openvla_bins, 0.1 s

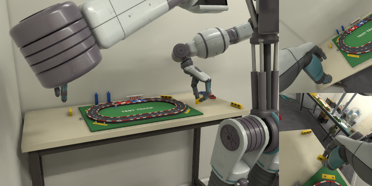R 313 22 1324, 0 97 25, 78 15 -60, 9, tips 22 45 153, 30 73 154, 6 74 154. L -299 4 997, 1 97 25, 38 22 -90, 70, tips 21 -13 153, 30 -103 155, 6 -103 154. Base. Camera 418, -1 -97 -25

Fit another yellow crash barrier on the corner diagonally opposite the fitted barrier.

110 129 121 128 140 131 0 128 128 128 128 128 128 128 128 128 128 128 128 128 128 128 150 128 128 128 128 128 128 128 128 128 128 128 128
